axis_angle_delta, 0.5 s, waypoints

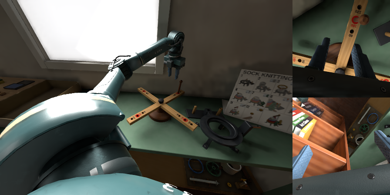R 398 -257 405, 0 0 -100, 0 100 0, 110. L 569 421 229, 22 6 -97, 6 -100 -5, 40. Base. Head 52 36. Camera 83 69 479, 49 64 -59, 79 -61 0

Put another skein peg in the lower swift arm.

left position: -16.4 8.2 -0.4; rotation: -0.15 0.14 -0.98 6.8
base: 0.0 0.0 0.0
